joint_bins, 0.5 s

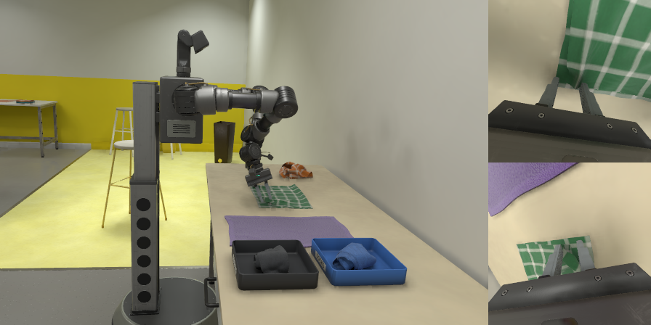R joints 95 3 -140 128 -69 -35 131, 411 -208 861, 34 -21 -92, -93 7 -36, 28. L joints 92 7 -126 111 -56 -11 6, 408 93 844, 0 0 -100, -7 -100 0, 40. Torso joints 786. Base. Camera 56 -1819 1385, 15 96 -22, 99 -14 5

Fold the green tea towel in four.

139 177 164 137 134 165 62 74 145 135 136 144 122 138 137 93 124 128 128 128
